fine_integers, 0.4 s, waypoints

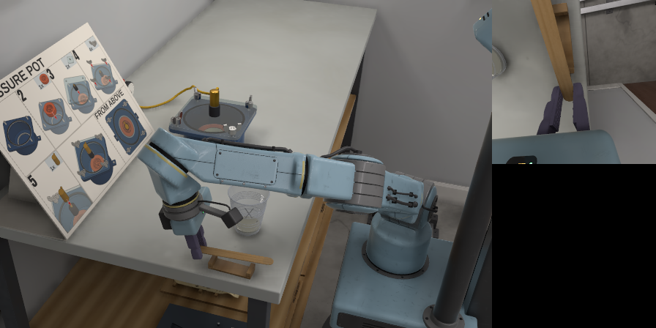R 418 444 36, -23 -2 -97, -7 100 0, 17. Camera 132 1173 732, 22 -81 -55, -96 -29 3
41779,44427,3563,1028,-29068,168,1690

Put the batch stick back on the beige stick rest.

41771,44373,3265,595,-29076,105,1
